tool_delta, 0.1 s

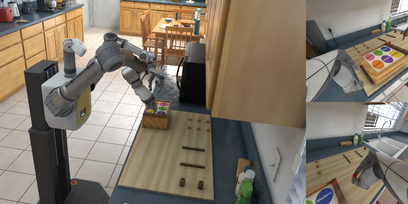R 47 731 1380, 39 91 18, 43 -1 -90, 2, tips 16 38 134, 18 63 136, 7 48 68, -11 47 60. L 57 768 1710, -13 91 -39, -95 0 33, 24, tips 14 -23 134, 16 -79 136, 7 -47 80, -11 -43 72. Base. Camera 907, 3 45 89, 100 -6 0

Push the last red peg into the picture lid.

R498450502501500500498t502517495i502484494m500500500r500500500 L500500500t500500500i500500499m499500500r500500500 B500500500
